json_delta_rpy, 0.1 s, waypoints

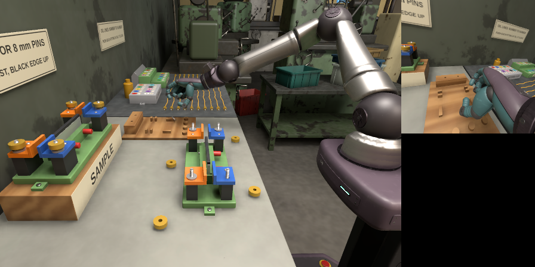R 582 -355 99, 54 26 -80, 75 -58 33, 20, tips 17 23 106, 17 72 108, 6 44 74, -9 40 66, -21 39 60. Base. Camera 502 531 408, -3 -90 -44, -100 2 1

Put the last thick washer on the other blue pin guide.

{"arm": {"position": {"x": 7.7, "y": -41.1, "z": -37.9}, "rotation": {"roll": 14.0, "pitch": 2.0, "yaw": -15.8}, "thumb": {"thumb_x": 0.0, "thumb_y": -0.1, "thumb_z": 0.0}, "index": {"index_x": 0.3, "index_y": 0.1, "index_z": -0.3}, "middle": {"middle_x": 0.1, "middle_y": -0.1, "middle_z": 0.7}, "ring": {"ring_x": 0.0, "ring_y": 0.1, "ring_z": 0.1}, "little": {"little_x": 0.2, "little_y": -0.1, "little_z": 0.0}}, "base": {"forward": 0.2, "left": -0.1, "turn_left": 0.0}}
